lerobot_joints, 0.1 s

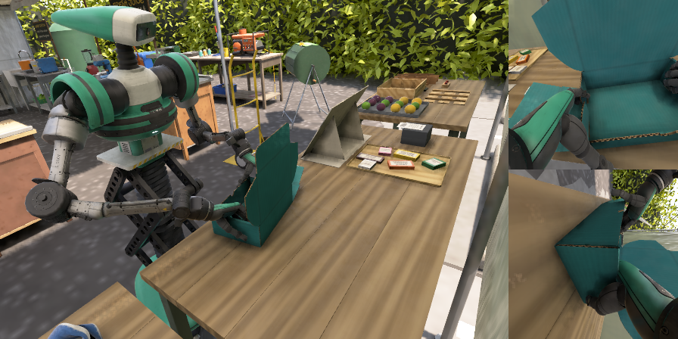R joints 27 46 -48 102 61 -29 -77, 515 -114 30, 71 2 -70, -4 100 0, 7, tips 13 34 124, 20 55 124, 4 56 124, -13 55 121, -28 56 109. L joints -6 19 -16 123 10 -64 50, 427 112 44, 10 -45 -89, -96 -27 3, 96, tips 15 24 116, 21 -118 117, -1 -123 116, -13 -118 115, -29 -114 94. Torso joints 288. Base. Camera 944 -680 618, -49 74 -46, 86 51 -9
{"right_j1.pos": 26.5, "right_j2.pos": 46.2, "right_j3.pos": -47.6, "right_j4.pos": 101.6, "right_j5.pos": 61.2, "right_j6.pos": -29.1, "right_j7.pos": -76.5, "right_grip.pos": 7, "right_thumb_x.pos": 12.8, "right_thumb_y.pos": 33.6, "right_thumb_z.pos": 124.4, "right_index_x.pos": 20.4, "right_index_y.pos": 54.9, "right_index_z.pos": 124.5, "right_middle_x.pos": 4.4, "right_middle_y.pos": 55.5, "right_middle_z.pos": 124.1, "right_ring_x.pos": -12.6, "right_ring_y.pos": 55.4, "right_ring_z.pos": 121.1, "right_little_x.pos": -27.7, "right_little_y.pos": 55.6, "right_little_z.pos": 109.2, "left_j1.pos": -6.3, "left_j2.pos": 19.1, "left_j3.pos": -15.9, "left_j4.pos": 123.0, "left_j5.pos": 9.7, "left_j6.pos": -63.5, "left_j7.pos": 50.4, "left_grip.pos": 100, "left_thumb_x.pos": 15.0, "left_thumb_y.pos": 24.2, "left_thumb_z.pos": 116.2, "left_index_x.pos": 21.1, "left_index_y.pos": -118.1, "left_index_z.pos": 116.9, "left_middle_x.pos": -1.3, "left_middle_y.pos": -123.3, "left_middle_z.pos": 115.9, "left_ring_x.pos": -13.1, "left_ring_y.pos": -118.3, "left_ring_z.pos": 114.7, "left_little_x.pos": -28.6, "left_little_y.pos": -114.5, "left_little_z.pos": 94.1, "t1.pos": 287.5, "forward.pos": 0.0, "left.pos": 0.0, "turn_left.pos": 0.0}

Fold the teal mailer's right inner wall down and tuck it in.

{"right_j1.pos": 25.9, "right_j2.pos": 45.7, "right_j3.pos": -48.7, "right_j4.pos": 99.5, "right_j5.pos": 62.3, "right_j6.pos": -25.7, "right_j7.pos": -80.2, "right_grip.pos": 10, "right_thumb_x.pos": 13.3, "right_thumb_y.pos": 32.5, "right_thumb_z.pos": 124.4, "right_index_x.pos": 20.4, "right_index_y.pos": 57.4, "right_index_z.pos": 124.4, "right_middle_x.pos": 4.4, "right_middle_y.pos": 58.1, "right_middle_z.pos": 124.1, "right_ring_x.pos": -12.6, "right_ring_y.pos": 57.9, "right_ring_z.pos": 121.0, "right_little_x.pos": -27.7, "right_little_y.pos": 58.2, "right_little_z.pos": 109.2, "left_j1.pos": -5.8, "left_j2.pos": 19.3, "left_j3.pos": -15.6, "left_j4.pos": 122.2, "left_j5.pos": 12.9, "left_j6.pos": -63.2, "left_j7.pos": 49.7, "left_grip.pos": 100, "left_thumb_x.pos": 14.9, "left_thumb_y.pos": 24.0, "left_thumb_z.pos": 116.3, "left_index_x.pos": 6.1, "left_index_y.pos": -129.1, "left_index_z.pos": 107.4, "left_middle_x.pos": 14.9, "left_middle_y.pos": -84.9, "left_middle_z.pos": 120.7, "left_ring_x.pos": -12.2, "left_ring_y.pos": -118.1, "left_ring_z.pos": 114.3, "left_little_x.pos": -28.5, "left_little_y.pos": -114.5, "left_little_z.pos": 94.0, "t1.pos": 286.8, "forward.pos": 0.0, "left.pos": -0.1, "turn_left.pos": 0.0}
